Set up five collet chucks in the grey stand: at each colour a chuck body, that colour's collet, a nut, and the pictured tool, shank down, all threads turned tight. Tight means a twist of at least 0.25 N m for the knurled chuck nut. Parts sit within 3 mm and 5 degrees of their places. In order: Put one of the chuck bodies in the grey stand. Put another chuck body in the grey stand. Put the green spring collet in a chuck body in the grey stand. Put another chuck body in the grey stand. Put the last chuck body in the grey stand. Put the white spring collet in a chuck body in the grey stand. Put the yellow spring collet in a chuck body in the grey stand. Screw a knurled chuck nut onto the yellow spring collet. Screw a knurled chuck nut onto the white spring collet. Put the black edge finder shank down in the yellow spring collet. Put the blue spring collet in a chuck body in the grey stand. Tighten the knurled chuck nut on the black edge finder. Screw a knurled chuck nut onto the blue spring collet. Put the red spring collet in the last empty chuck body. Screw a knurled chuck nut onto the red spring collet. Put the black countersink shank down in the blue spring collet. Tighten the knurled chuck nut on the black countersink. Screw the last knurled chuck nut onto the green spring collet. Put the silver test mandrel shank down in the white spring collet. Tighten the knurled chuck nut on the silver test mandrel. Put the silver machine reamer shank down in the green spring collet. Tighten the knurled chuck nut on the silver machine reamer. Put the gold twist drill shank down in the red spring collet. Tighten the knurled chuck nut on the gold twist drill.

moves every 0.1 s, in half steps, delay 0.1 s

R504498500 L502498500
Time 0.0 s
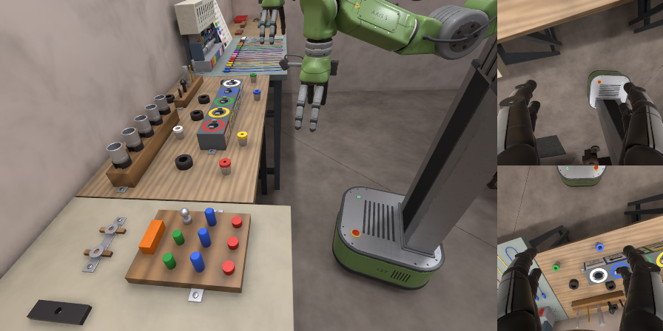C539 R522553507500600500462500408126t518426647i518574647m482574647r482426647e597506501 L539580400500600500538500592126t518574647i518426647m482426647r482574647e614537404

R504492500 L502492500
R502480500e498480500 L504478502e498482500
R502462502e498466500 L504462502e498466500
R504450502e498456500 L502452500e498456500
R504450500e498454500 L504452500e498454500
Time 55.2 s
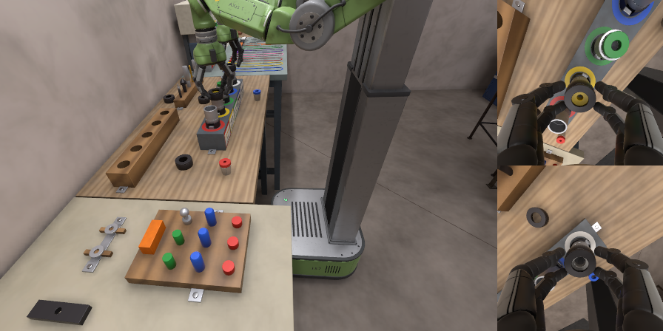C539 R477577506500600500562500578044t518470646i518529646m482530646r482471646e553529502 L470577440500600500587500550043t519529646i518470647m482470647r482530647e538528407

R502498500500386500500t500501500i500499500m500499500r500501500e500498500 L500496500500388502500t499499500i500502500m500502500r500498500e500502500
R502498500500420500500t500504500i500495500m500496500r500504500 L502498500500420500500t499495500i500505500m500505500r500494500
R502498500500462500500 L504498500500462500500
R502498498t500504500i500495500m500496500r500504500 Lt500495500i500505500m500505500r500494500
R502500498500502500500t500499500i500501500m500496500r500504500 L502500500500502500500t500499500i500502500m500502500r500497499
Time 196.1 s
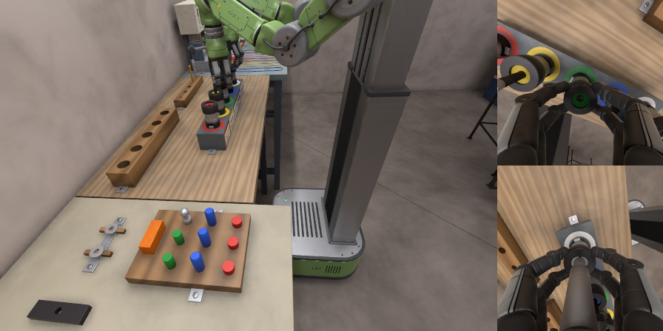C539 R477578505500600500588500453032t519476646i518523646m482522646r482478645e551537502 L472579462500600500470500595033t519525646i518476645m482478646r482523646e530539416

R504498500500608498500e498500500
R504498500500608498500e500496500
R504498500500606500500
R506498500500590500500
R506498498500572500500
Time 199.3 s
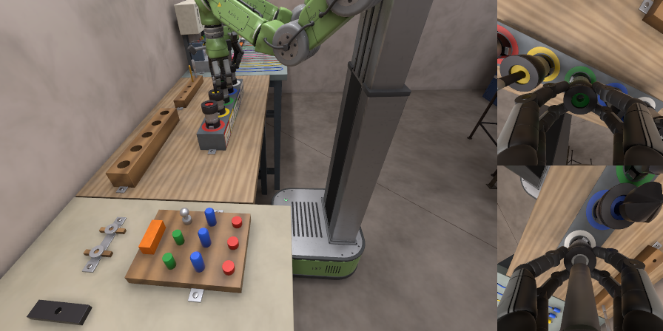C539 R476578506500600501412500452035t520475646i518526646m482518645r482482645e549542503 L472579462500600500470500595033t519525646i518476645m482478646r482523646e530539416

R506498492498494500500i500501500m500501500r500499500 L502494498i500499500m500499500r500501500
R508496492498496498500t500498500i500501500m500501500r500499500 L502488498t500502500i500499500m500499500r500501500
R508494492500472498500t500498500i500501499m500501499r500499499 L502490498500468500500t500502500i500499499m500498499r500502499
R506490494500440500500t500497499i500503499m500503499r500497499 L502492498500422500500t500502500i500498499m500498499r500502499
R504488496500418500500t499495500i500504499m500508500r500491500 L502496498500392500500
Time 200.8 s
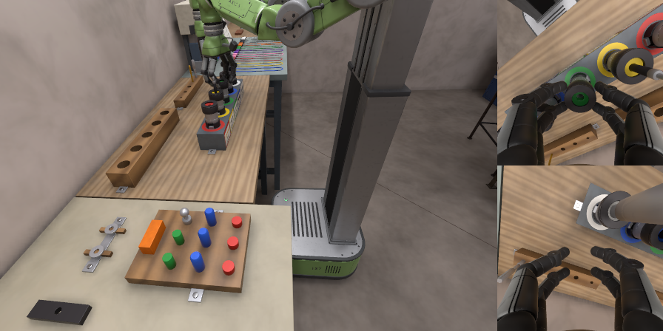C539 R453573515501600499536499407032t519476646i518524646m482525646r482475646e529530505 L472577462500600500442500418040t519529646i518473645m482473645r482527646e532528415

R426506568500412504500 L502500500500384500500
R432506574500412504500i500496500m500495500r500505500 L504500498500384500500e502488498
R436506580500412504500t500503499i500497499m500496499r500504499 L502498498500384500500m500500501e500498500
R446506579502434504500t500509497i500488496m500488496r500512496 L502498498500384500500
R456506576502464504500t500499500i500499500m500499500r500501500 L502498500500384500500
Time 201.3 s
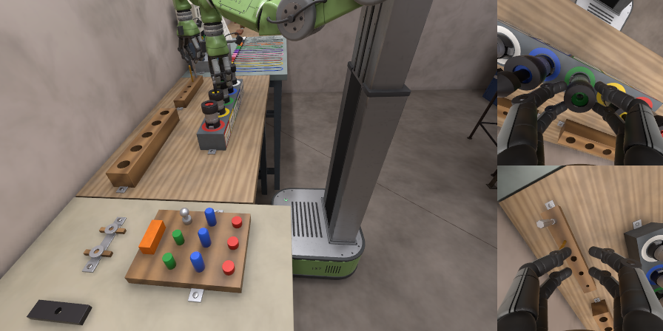C539 R434575534501600499591498460024t519481646i518520646m482520646r482479646e509522514 L472577462500600500541500409040t519529646i518473645m482472646r482527646e532524414

R469504562502486502500t500498501r500499501 L504498500502384500500i500500501m500499500r500501501
R480500545e473452525 L504498498502384500500i500499501r500502501e498514500
R491500527e487460515 L502498496500384500500e496528502
Re496482506 L502498498500384500500m500499500e494518504
L502500498500384500500i500499500
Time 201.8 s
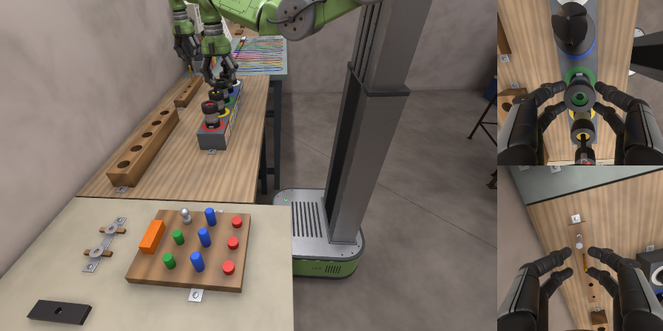C539 R428577546501600499595499469023t519480647i518519646m482520646r482480646e500512521 L472577462500600500599500490041t519529646i518472646m482472646r482529646e532524414

L502498498500386500500t500501500e498494500
L502500498500384500500m500499500r500501500e498500500
L502500498500386500500i500499500
Re498498500 L502498498500418500500e498498500
L502498498500462500500
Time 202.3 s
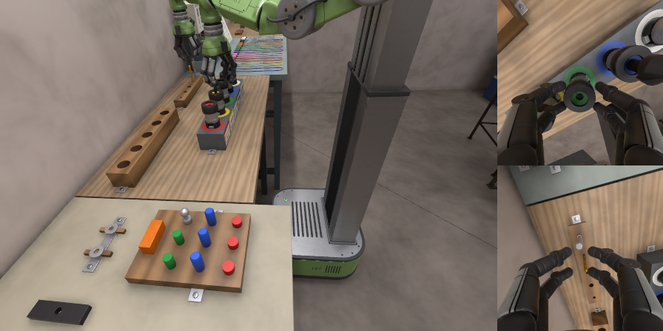C539 R428577546500600500595500469023t519480647i518520646m482520646r482480646e501513521 L472577462500600500558500582043t519530646i518471646m482471646r482530647e532524414

hold
hold
L502500498500498500500m500501500r500499500
L502500498500496500500t500496500i500504500m500505500r500495500
hold
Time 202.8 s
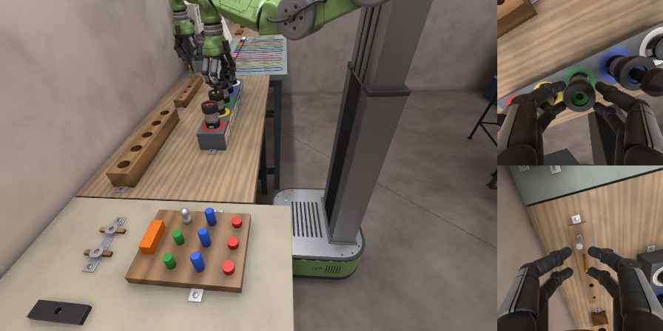C539 R428577546500600500595500469023t519480647i518520646m482520646r482480646e501513521 L472577462500600500553500585043t519530646i518471646m482471646r482529646e532524414

L502498498500506502500m500505500r500495500
L502498498500546502500t500496500i500504500m500504500r500496500
L502500498500590500500i500504500m500499500r500499500
L502500500500612500500t500499500m500503499r500496499
L502500500500616500500t500493498i500512497m500513496r500487496
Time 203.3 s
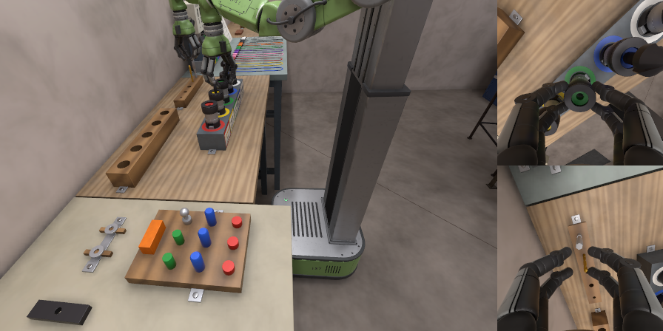C539 R428577546500600500595500469023t519480647i518520646m482520646r482480646e501513521 L472577462500600500583500556035t519525646i518474647m482474647r482525647e532525414

L502500498500616500500t500487496i500521493m500522493r500478493
L502498498500616500500t500486495i500523491m500525491r500477491
L504498500500616500500m500523491r500477491
L504498500500616500500i500522492m500522492
L504498500500616500500
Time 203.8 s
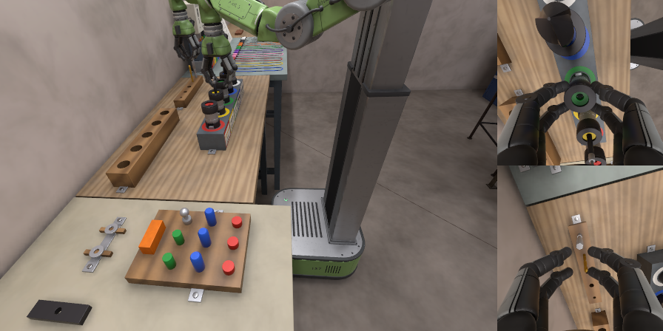C539 R427577546500600500595500469023t519480647i518520646m482520646r482480646e501513521 L472577462500600500590500457031t519523646i518476646m482477646r482523646e532529415

L504498500500616500500
L504498500500616500500
L504498498500616500500
L504498498500616500500
L504498498500616500500
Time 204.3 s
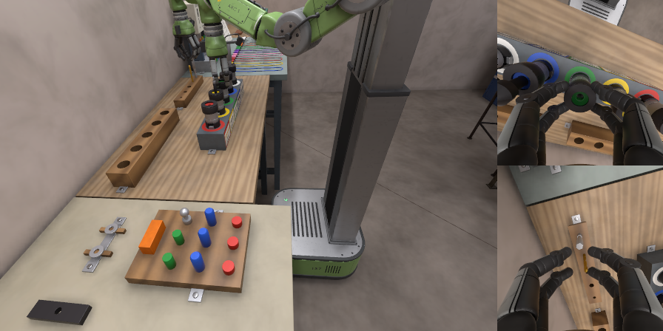C539 R427577546500600500595500469023t519480647i518520646m482520646r482480646e501513521 L472577462500600500498500400031t519523646i518476646m482477646r482523646e531534415

L504498498500616500500
L504498498500616500500
L504498498500616500500e496504504
L504498498500616500500
L504498498500616500500e496500502
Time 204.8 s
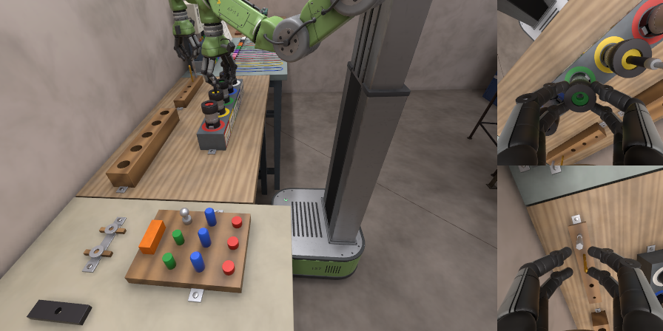C539 R428577546500600500595500469023t519480647i518520646m482520646r482480646e501513521 L472577462500600500418500442031t519523646i518476646m482477646r482523646e530537416

L502498498500616500500
L502498498500616500500e496500502
L504498498500616500500e498498500
Re496500500 L504498498500616502500e500494500
L502498498500616502500
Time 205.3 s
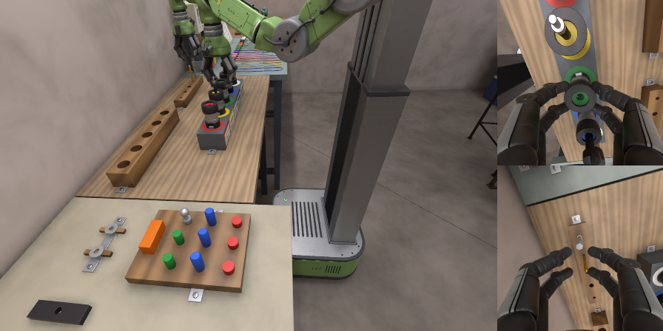C539 R428577546500600500595500469023t519480647i518520646m482520646r482480646e501512521 L472577462500600500409500542031t519523646i518476646m482477646r482523646e530537416

L502498498500616500500
L502498498500608500500
L502498498500570500500
hold
hold
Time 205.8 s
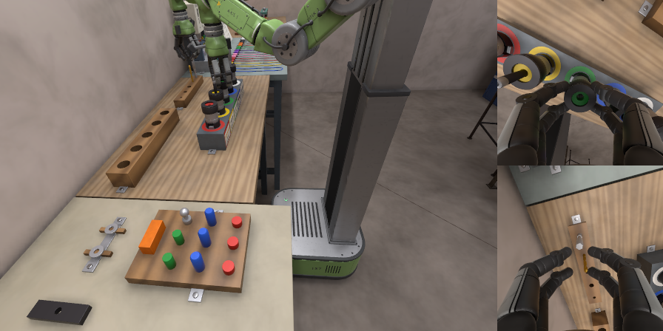C539 R428577546500600500595500469023t519480647i518520646m482520646r482480646e501512521 L472578462500600500469500595031t519523646i518476646m482477646r482523646e530539416

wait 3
L502496498
hold
hold
L504496498500504500500t499493498i500511497m500511497r500488497
Lt500501500i500501500m500501500r500499500
L502496498500504500500i500499500m500499500r500501500
L502494498500494500500t500501500i500499500m500499500r500501500
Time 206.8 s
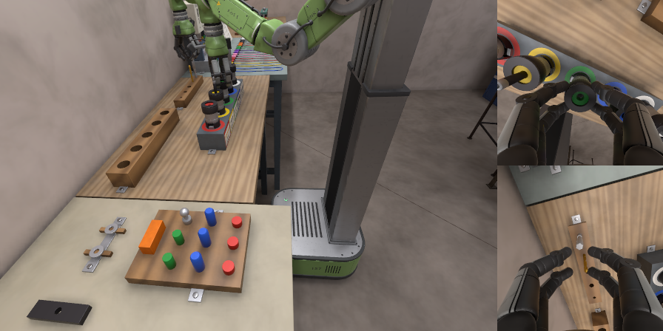C539 R427577546500600500595500469023t519480647i518520646m482520646r482480646e501512521 L472577462500600500471500596033t519524646i518475646m482477646r482524647e530539416

L502494498500454500500t500501500i500498500m500498500r500501500
L502496498500412500500t500502500i500498500m500498500r500502500
L502500498500390500500t500503499i500497499m500497499r500503499
L502500496500384500500r500503499
L502500496500384500500t500501500i500499500m500498500r500502500
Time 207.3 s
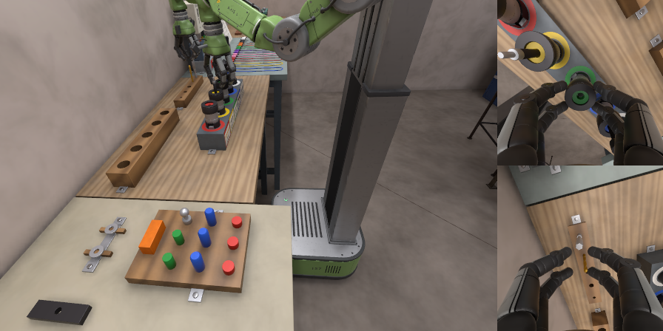C539 R428577546500600500595500469023t519480647i518520646m482520646r482480646e501512521 L472577462500600500421500561040t519528646i518472646m482473646r482528646e530535416

L502498498500384502500t499501501i500499501m500498501
L504498498500384502500
L504500498500384500500r500501500
L502500498502384500500t500501500
L502498500502386500500
